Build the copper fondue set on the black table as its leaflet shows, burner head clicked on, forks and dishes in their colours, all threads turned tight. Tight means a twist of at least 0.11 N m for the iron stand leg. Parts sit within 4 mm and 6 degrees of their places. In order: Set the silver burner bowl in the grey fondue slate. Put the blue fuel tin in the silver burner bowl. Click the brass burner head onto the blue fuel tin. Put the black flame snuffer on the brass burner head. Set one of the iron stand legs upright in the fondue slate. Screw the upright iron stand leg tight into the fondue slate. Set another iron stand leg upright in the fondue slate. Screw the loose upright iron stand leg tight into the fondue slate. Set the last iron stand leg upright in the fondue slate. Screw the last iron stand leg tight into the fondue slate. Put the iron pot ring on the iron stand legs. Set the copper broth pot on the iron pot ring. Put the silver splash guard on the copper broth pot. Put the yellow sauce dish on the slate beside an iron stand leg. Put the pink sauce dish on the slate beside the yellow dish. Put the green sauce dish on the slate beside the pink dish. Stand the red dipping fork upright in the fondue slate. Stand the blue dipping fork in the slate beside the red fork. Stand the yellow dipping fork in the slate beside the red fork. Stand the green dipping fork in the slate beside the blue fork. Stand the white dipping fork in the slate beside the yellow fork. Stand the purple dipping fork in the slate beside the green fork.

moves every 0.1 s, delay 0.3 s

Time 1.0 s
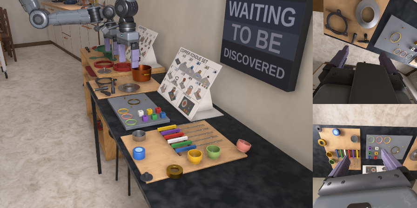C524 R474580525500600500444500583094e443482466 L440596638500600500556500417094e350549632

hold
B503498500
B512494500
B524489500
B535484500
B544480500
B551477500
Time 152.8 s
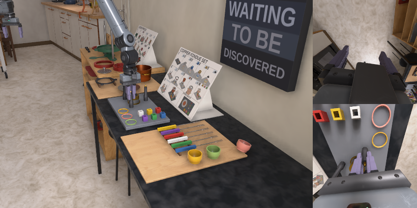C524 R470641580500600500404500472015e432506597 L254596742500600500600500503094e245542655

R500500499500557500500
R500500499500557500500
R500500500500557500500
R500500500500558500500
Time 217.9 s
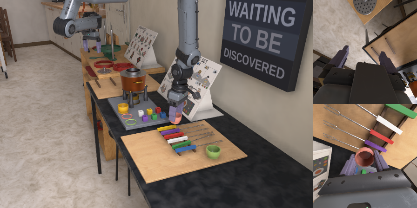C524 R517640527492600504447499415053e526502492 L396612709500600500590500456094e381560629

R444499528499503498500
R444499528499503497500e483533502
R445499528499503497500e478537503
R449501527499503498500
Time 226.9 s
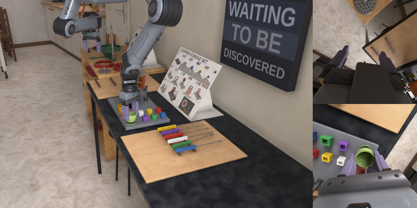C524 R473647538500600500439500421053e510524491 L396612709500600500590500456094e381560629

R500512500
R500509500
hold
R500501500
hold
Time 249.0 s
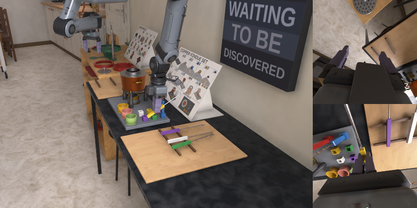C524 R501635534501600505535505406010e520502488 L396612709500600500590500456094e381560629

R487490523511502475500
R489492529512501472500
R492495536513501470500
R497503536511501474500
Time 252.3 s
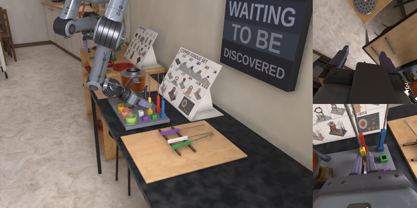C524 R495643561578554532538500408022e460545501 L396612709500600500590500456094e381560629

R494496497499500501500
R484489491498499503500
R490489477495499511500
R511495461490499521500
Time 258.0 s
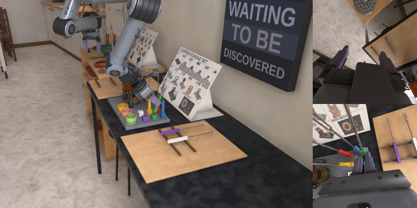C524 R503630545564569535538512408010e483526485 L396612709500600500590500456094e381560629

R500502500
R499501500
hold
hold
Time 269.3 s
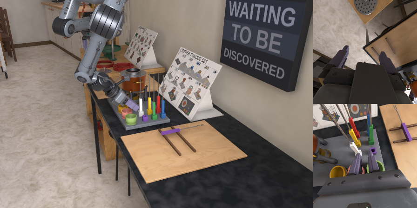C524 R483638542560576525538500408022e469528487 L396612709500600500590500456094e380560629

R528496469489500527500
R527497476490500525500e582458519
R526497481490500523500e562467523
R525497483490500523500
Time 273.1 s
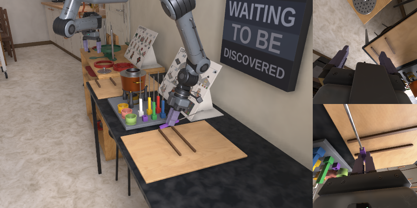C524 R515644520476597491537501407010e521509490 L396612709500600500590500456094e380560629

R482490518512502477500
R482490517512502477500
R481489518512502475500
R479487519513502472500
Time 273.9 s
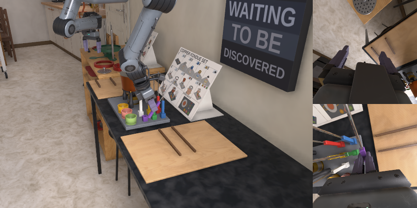C524 R498634537544586527536511407010e493518483 L396612709500600500590500456094e380560629

R496514505503500494500
hold
hold
hold
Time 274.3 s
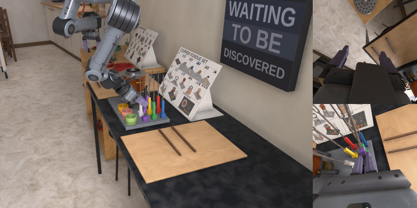C524 R491634543568564536537513408010e473530488 L396612709500600500590500456094e380560629

hold
R499501500
R500505499
R500507499499500500500
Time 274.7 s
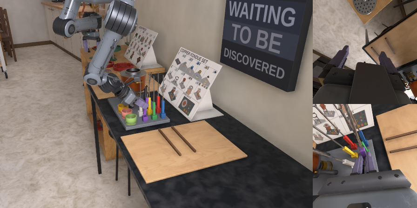C524 R491635543568564536537513408010e473530488 L396612709500600500590500456094e380560629

R502505499
R504503498499500499500
R502504499498500495500
R499506500496500491500
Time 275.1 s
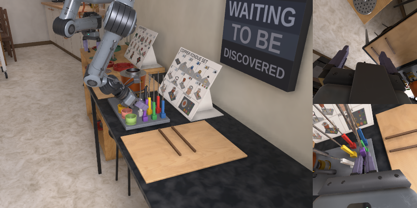C524 R491637543568564536537512408010e472531488 L396612709500600500590500456094e380560629

R496507501494500490500
R496508501495500490500e473515516
R497510500e477510513
R498511500e486506509
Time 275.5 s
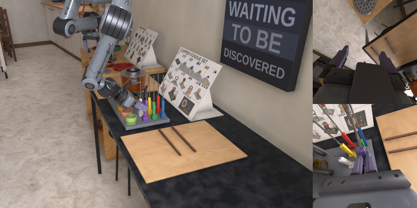C524 R491639543574558534539504408010e466536492 L396612709500600500590500456094e380560629

R500507500499500500500
hold
hold
hold
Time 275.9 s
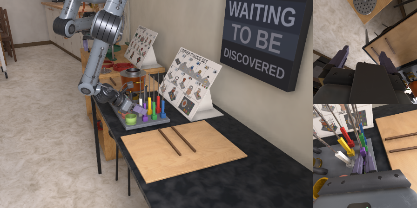C524 R490642543577554532539500408010e459539497 L396612709500600500590500456094e381560629

hold
R499501499500500501512
hold
hold
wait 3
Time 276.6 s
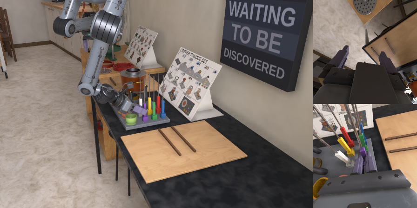C524 R490642543577554533539500408010e459539496 L397612709500600500590500456094e381560629

R495496498
R486489494
R480475492500500500540
R481460492500500500540e494473482
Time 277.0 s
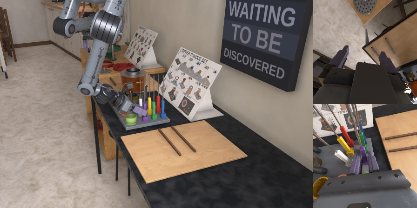C524 R490642543577555532539500408022e459539496 L396612709500600500590500456094e381560629

R485450493500500499540e497464478
R488445495500500499540e503464479
R490448496500500499532
R492457497
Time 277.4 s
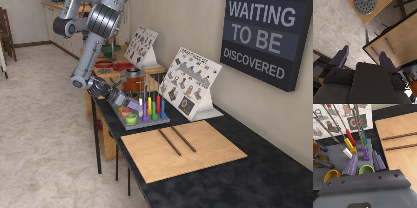C524 R482629540577555532539500408058e457527489 L396612709500600500590500456094e380560629

R495472499501500500500e510488493
R499488500
hold
hold
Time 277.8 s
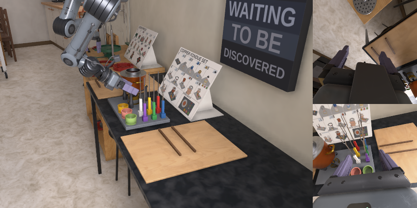C524 R477609538577556532539499408094e461516483 L396612709500600500590500456094e381560629

hold
hold
hold
hold
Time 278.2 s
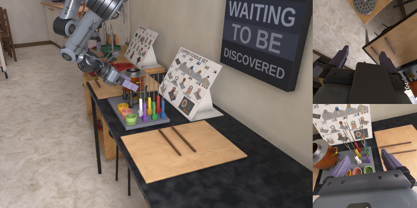C524 R477607538577555532539500408094e462517483 L396612709500600500590500456094e381560629

hold
hold
hold
hold
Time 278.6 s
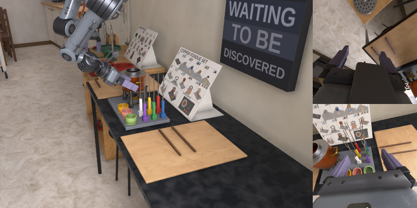C524 R477607538577555532539500408094e462517483 L396612709500600500590500456094e381560629

hold
hold
hold
hold
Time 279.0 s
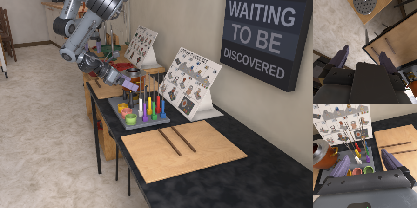C524 R477607538577555532539500408094e462517483 L396612709500600500590500456094e381560629

done
